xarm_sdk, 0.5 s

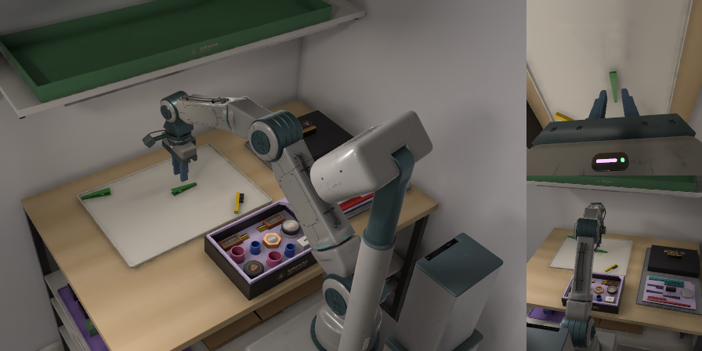R 683 71 69, 0 0 -100, 100 0 0, 26. Base. Camera -473 721 1145, 60 -49 -63, -61 -79 4
arm.set_servo_cartesian([682.6, 70.6, 68.9, 180.0, 0.0, 89.8])
arm.set_gripper_position(204)
base.move(0.0, 0.0, 0.0)

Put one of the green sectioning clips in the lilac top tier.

arm.set_servo_cartesian([681.9, 70.3, 23.1, 180.0, -0.1, 89.8])
base.move(0.0, -0.1, 0.0)
